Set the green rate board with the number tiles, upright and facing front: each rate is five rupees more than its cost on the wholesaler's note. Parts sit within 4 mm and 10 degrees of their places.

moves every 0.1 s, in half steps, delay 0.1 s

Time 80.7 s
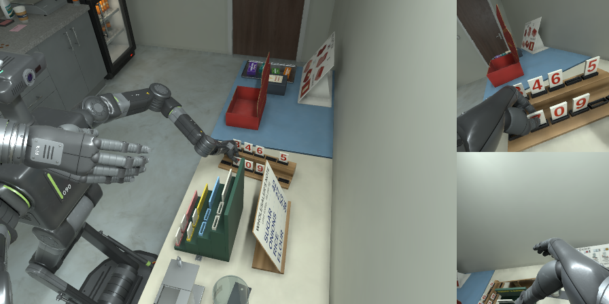C544 R448594353540560569587497452096t515488623i521606624m504606625r487607622l472604602e392637301 L505761506540591495464511407000t515462625i517445627m507457574r490459566l479461559e421695535

L498498499t501491496m500500497r500500497l500500497
Lt501488497i501509497m500500497
L498490499t500490497m500500497r500500497l501500498
L498476499i501511497m500500497r500500497l501499498
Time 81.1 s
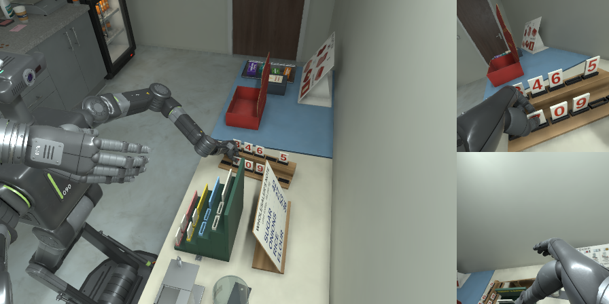C544 R448594354540560569587497452096t515488623i521606624m504606625r487607622l472604602e392637301 L505761506540591495464511407000t515460625i516445626m507457571r490460563l479461556e421695535

L498462493
L496452484t501490497m500500497r500500497l500500498
L491442471500502500500m500500497l500500498
L484428457500506500500
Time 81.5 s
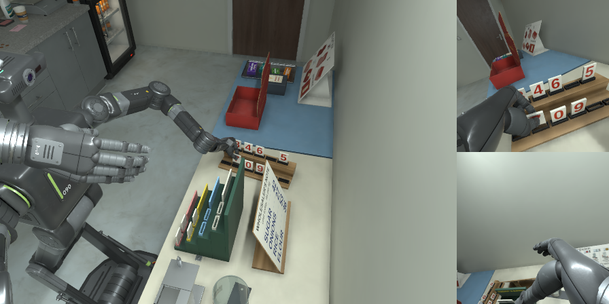C544 R448594354540560569587497452096t515488623i521606624m504606625r487607622l472604602e392637301 L505754504540591495464511407000t514461625i516446626m507457567r490460560l479460554e421693536

L477418445500514500500t502490497m500499498r500499498l500499499e507474504
L471412437501522502500
L468410434501530504500
L468412434499534504500
